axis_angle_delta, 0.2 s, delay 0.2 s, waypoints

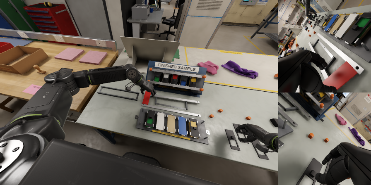R 353 -440 932, 0 0 -100, 100 1 0, 14, tips 13 21 104, 13 58 105, 6 36 62, -8 34 55, -18 33 50. L 497 44 938, 16 -2 -99, 8 100 -1, 49, tips 12 -8 104, 20 -70 105, 6 -70 105, -8 -34 55, -17 -33 50. Base. Camera 126 15 1427, 60 14 -79, 22 -97 0

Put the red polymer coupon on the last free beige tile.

right position: 0.0 0.0 0.0; rotation: -0.65 -0.09 0.75 0.4; gripper: 1.3; thumb: 0.0 0.0 0.0; index: 0.0 -0.1 0.0; middle: 0.0 0.0 0.0; ring: 0.0 0.0 -0.1; little: 0.0 0.0 0.0
left position: -0.2 0.2 -2.9; rotation: 0.73 -0.25 0.64 2.3; gripper: 4.9; thumb: 0.0 0.0 0.0; index: 0.0 0.0 0.0; middle: 0.0 0.0 0.0; ring: 0.0 0.0 0.0; little: 0.0 0.0 0.0
base: 0.0 0.1 0.0
